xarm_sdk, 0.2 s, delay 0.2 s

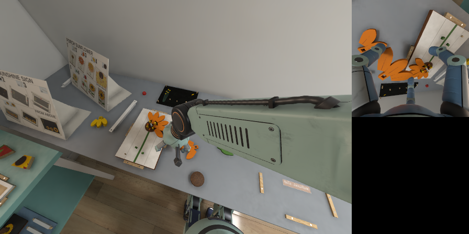R 230 316 99, 4 27 -96, 15 95 27, 104, tips 0 -65 147, 45 26 147, -54 33 147. Base. Camera 58 232 574, 53 18 -83, 32 -95 0
arm.set_servo_cartesian([230.3, 315.7, 99.3, 164.3, 0.0, 171.3])
arm.set_gripper_position(623)
arm.move_thumb(0.0, -65.5, 146.8)
arm.move_index(44.9, 26.0, 147.1)
arm.move_middle(-53.5, 32.8, 146.7)
base.move(0.0, 0.0, 0.0)

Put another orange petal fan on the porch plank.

arm.set_servo_cartesian([221.0, 420.3, 97.0, 168.9, 0.7, 198.9])
arm.set_gripper_position(534)
arm.move_thumb(0.0, -59.1, 147.6)
arm.move_index(44.6, 25.9, 147.1)
arm.move_middle(-48.5, 23.8, 146.7)
